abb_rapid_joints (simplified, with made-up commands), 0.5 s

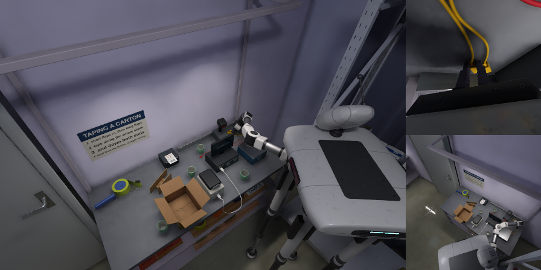R joints -62 91 106 71 114 71 95, 828 393 15, 17 46 -87, -93 36 0, 16. Torso joints 636. Base. Camera -581 551 1253, 73 5 -68, 6 -100 -1
MoveAbsJ [-62.0,91.4,106.0,70.7,113.5,71.0,94.8], v10, fine, tool0;
g_MoveTo 16.2;
Set_torso [636.2];
Set_base [0.0,0.0,0.0];

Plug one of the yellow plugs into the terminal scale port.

MoveAbsJ [-61.4,91.7,105.5,69.9,112.6,71.4,95.5], v20, fine, tool0;
g_MoveTo 12.2;
Set_base [0.1,0.1,0.0];
